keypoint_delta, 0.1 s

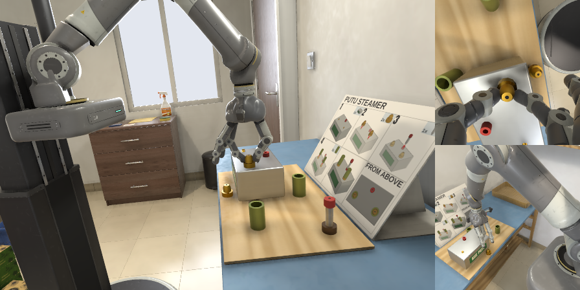R 67 240 727, -1 100 0, -95 -1 30, 18, tips 0 -22 175, 30 95 176, 0 19 178, -30 95 176. Base. Camera 1179, -3 26 96, 99 11 0

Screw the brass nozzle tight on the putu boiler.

R498499498487500503516501495t500513495i500500500m500480492r500501499 B500500500
